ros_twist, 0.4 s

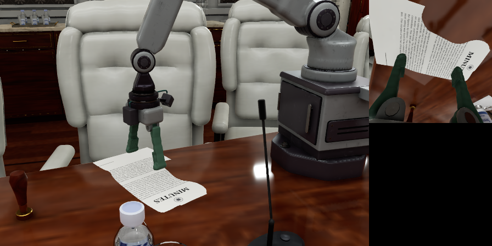R 443 -13 57, 1 0 -100, -42 91 -1, 100. Camera 537 728 399, -23 -91 -34, -97 24 0

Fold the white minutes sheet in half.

twist: {linear: {x: 0.002, y: -0.002, z: -0.048}, angular: {x: 0.00, y: 0.00, z: 0.00}}
gripper: {position: 0.100}
